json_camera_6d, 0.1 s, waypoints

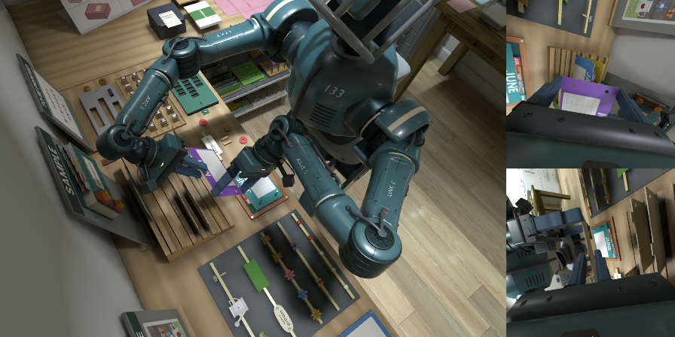R -133 4 793, 71 27 65, -63 65 42, 16. L -56 53 807, -63 66 42, -56 0 -83, 100. Base. Camera 936, 9 -49 -87
{"right": {"position": [-0.133, 0.004, 0.793], "rotation": [0.308, 0.709, -0.634, -0.632, 0.651, 0.421], "gripper": 0.016}, "left": {"position": [-0.056, 0.053, 0.807], "rotation": [0.541, 0.755, -0.369, -0.562, -0.002, -0.827], "gripper": 0.100}, "base": [0.000, 0.000, 0.000]}

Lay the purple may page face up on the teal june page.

{"right": {"position": [-0.154, 0.016, 0.787], "rotation": [0.363, 0.660, -0.658, -0.735, 0.637, 0.233], "gripper": 0.016}, "left": {"position": [-0.025, 0.058, 0.853], "rotation": [0.540, 0.756, -0.370, -0.659, 0.107, -0.745], "gripper": 0.096}, "base": [0.000, 0.000, 0.000]}
